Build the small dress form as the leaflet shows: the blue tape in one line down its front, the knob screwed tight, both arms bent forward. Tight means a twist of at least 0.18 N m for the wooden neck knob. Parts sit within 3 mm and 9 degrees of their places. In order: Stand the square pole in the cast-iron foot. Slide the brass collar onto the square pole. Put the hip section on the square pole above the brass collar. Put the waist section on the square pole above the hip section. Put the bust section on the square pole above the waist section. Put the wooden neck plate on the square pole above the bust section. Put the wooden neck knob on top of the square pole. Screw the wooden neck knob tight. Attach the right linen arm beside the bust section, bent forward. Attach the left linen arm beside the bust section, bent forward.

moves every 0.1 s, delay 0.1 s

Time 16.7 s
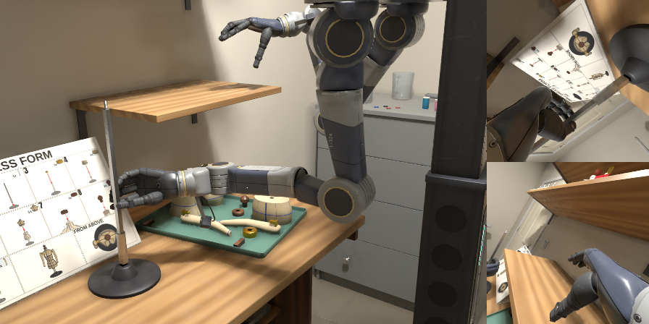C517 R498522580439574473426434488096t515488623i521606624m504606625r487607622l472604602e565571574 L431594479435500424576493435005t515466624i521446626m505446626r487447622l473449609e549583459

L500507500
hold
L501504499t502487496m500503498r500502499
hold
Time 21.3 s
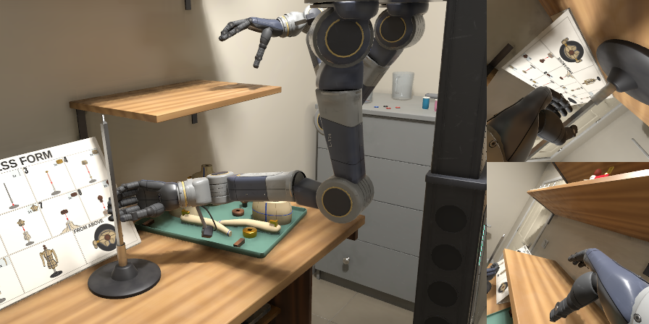C517 R498522580439574473426434488096t515488623i521606624m504606625r487607622l472604602e565571574 L431600479435501424575490435027t515474624i521432626m504433625r488432622l472430609e548583459

hold
hold
hold
hold
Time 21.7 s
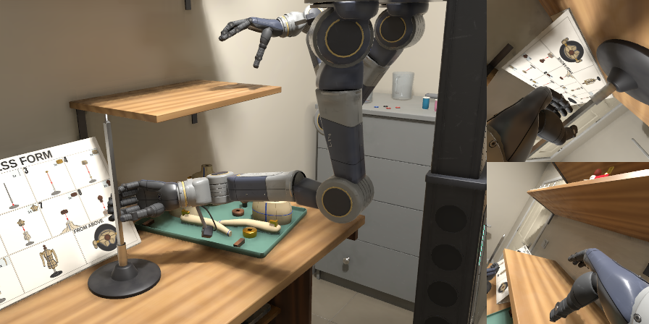C517 R498522580439574473426434488096t515488623i521606624m504606625r487607622l472604602e565571574 L431600479435501424575490435026t515474624i521433626m504433625r487432622l472430609e548583459

L505499504
L513499512
L518499518
L518499519
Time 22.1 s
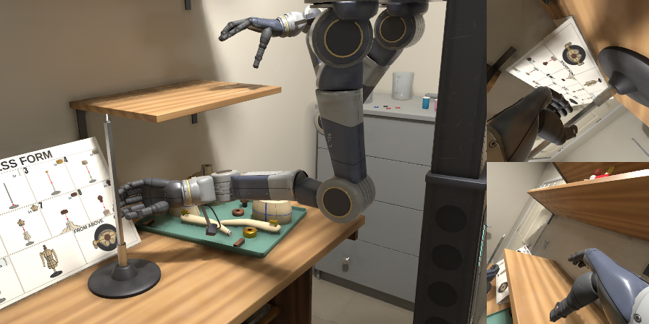C517 R498522580439574473426434488096t515488623i521606624m504606625r487607622l472604602e565571574 L435600484435501424575490435026t515474624i521433626m504433625r487432622l472430609e549583459

L513499513
L506500505
hold
hold
